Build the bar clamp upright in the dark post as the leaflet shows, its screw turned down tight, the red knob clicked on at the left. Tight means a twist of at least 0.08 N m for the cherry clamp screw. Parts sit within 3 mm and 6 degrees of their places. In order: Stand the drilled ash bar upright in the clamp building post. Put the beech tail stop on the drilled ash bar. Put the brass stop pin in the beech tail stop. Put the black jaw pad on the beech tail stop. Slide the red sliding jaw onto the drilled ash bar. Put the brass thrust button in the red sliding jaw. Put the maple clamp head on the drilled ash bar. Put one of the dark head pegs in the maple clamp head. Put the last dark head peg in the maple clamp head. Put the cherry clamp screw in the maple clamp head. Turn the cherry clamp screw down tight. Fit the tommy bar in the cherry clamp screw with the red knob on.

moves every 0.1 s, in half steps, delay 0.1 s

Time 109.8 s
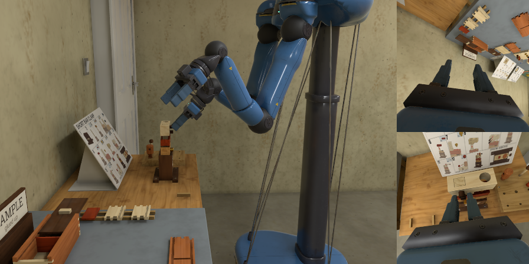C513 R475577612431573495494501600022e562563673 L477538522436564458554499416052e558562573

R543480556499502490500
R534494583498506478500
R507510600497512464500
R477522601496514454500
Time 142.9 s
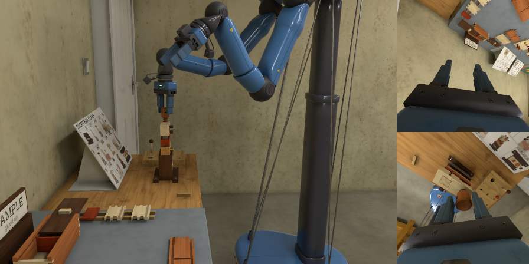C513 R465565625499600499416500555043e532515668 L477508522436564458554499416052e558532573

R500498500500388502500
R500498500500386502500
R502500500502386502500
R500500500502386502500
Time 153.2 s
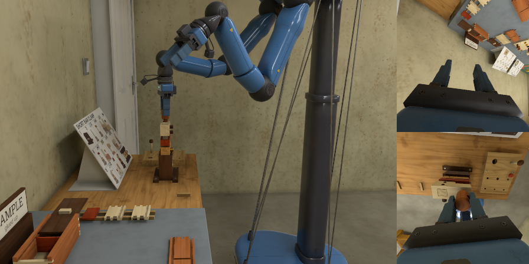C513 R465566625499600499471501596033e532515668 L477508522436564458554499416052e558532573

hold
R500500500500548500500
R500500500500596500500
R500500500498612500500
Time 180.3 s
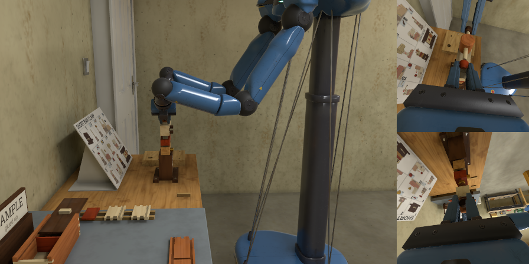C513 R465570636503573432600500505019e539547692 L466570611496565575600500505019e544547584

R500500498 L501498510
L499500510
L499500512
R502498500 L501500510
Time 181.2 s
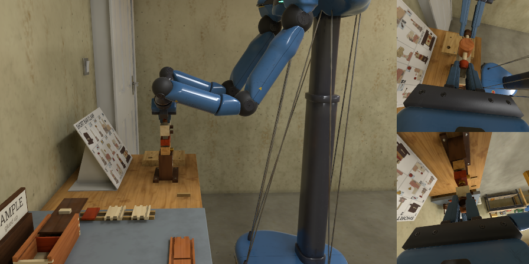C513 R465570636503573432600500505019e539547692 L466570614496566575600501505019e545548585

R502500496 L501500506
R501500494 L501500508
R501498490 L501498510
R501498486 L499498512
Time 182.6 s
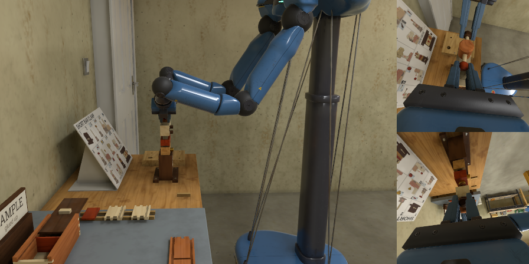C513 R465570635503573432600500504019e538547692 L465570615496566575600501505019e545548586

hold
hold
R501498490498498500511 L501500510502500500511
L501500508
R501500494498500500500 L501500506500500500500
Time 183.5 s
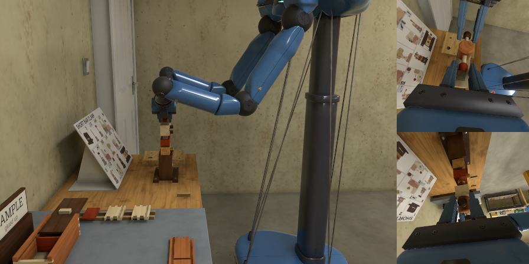C513 R465570635503573432600500505030e538547692 L465570615496566575600501505030e545548586

R500500520 L500498482
R498500526 L502498476
R499500528500500500470 L502498476498502500470
R500498522 L502500482
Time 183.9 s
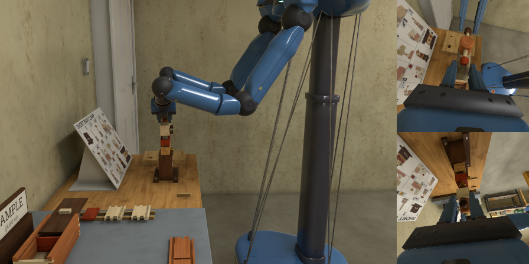C513 R464570640503573432600500505030e539547694 L466570610496566575600501505030e544547584

R501498516 L501500488500500500500
L501500494
R500500502
hold
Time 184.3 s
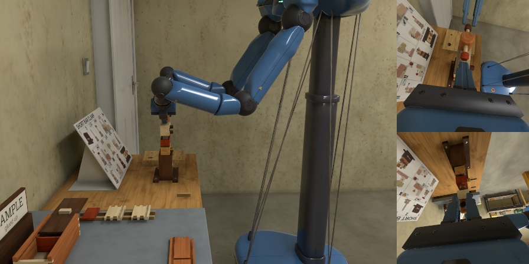C513 R464570642503573432600500505004e539547695 L466570609496566575600501505000e544547583

hold
hold
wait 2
R500498496 L500500502
R499498494 L500500504
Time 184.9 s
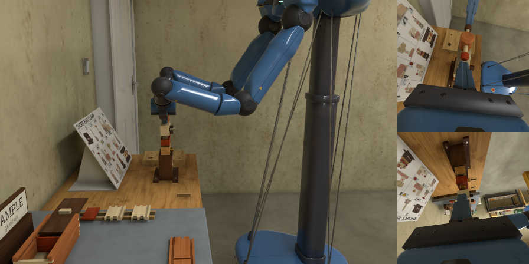C513 R464570642503573432600500505000e539547695 L466570609496566575600501505000e544547583

R501500492 L499498508
R501500492 L499498510
R501500492 L501500510
R501498488500500500500 L501500512
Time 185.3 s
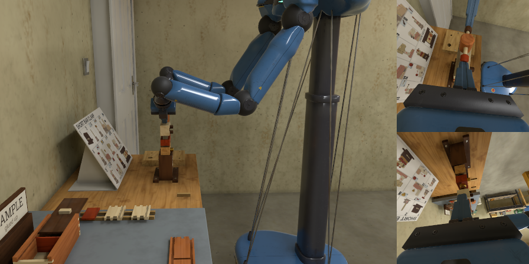C513 R464570641503573432600500505000e539547694 L465570610496567574600501505000e544547584

R503498486 L499500514
R502498484 L500500516
hold
hold
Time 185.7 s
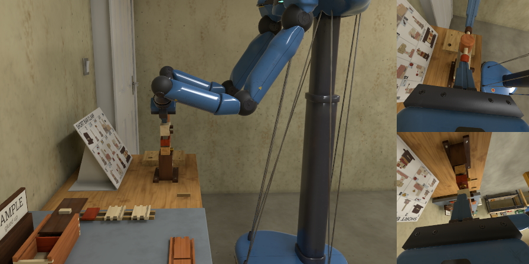C513 R464570641503574433600500504000e538547694 L465569610496567574600501505000e544547584

L501502516
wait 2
R503500486 L501502514
R503500490 L501502512
R503500492 L501502508
R502500496 L500500504
R502500498 L502500502
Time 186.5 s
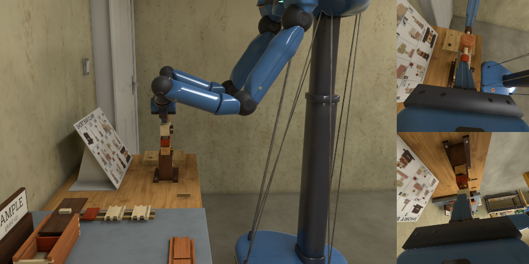C513 R464570641503574433600500504000e538547694 L465570610496567574600501505000e544547584

R500500500 L502500500
hold
L500500500
hold
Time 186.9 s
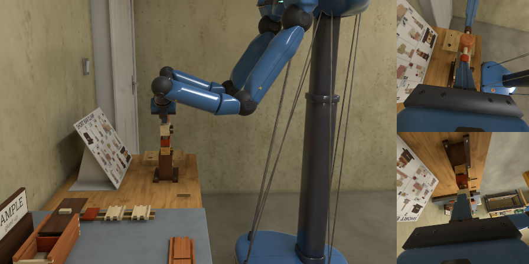C513 R464570641503573432600500505000e538547694 L466570610496567575600501505000e544547584

hold
hold
hold
hold
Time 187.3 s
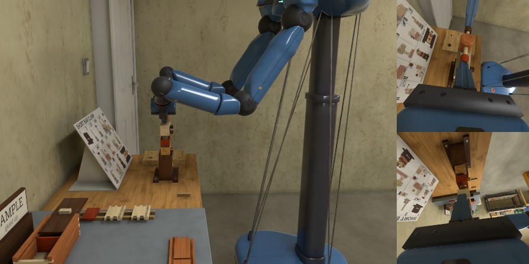C513 R464570641503573432600500505000e538547694 L465570610496566575600501505000e544547584

L500498500
hold
hold
R501498506 L502498496
R499496512500500500540 L501498488500500500540
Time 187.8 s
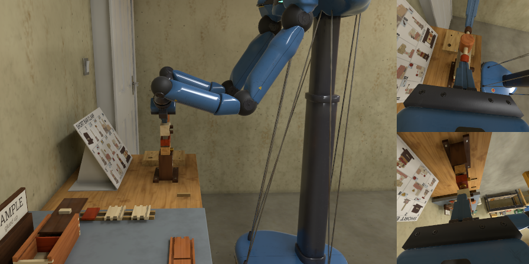C513 R464570641503573432600500505000e538547694 L465569610496566575600501505000e544547584

R499494528500500500540 L501496470500500500540
R498490546500500500540 L504496453500500500540
R498490566500500500540 L504502437500500500540
R497494577500500500540 L503510427498500500540
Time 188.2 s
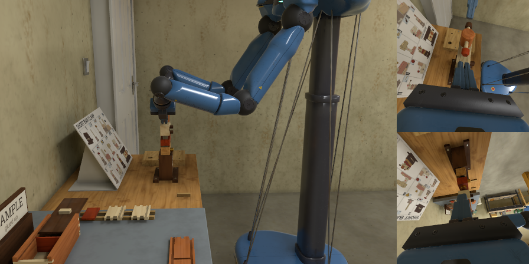C513 R464568649503573432600500505005e538547698 L466569602496566575600501505018e543546580

R497496579500500500540 L503518425498500500540
R497498573500500500540 L504524431500500500540
R497500557500500500539 L503520447500500500526
R497500536 L503512468
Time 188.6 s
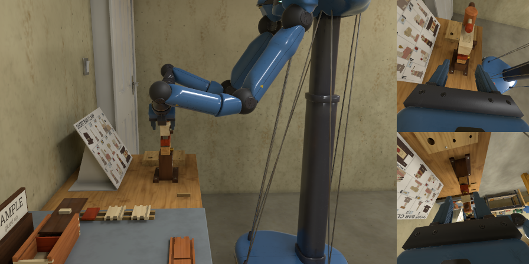C513 R463568665503573432600500504062e538547704 L467573586496566575600501505075e542543573

R500500516 L502506484
hold
hold
hold
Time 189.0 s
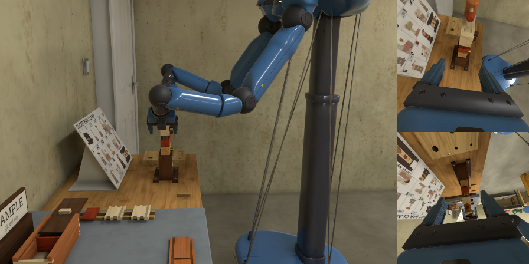C513 R463568669503573432600500504080e538547705 L467574583496567574600501505080e542543572

hold
hold
hold
hold
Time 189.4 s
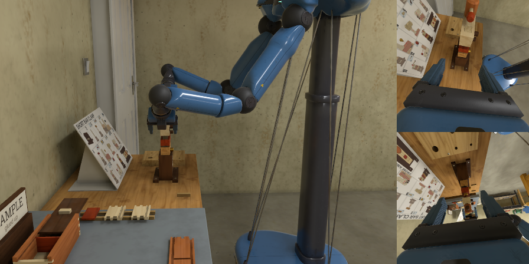C513 R463568668503573432600500504080e538547705 L467574583496567574600501505080e542543572

hold
hold
hold
hold
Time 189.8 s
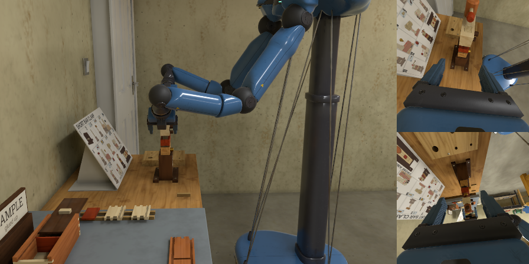C513 R463568668503573432600500504080e538547705 L467574583496567574600501505080e542543572

done
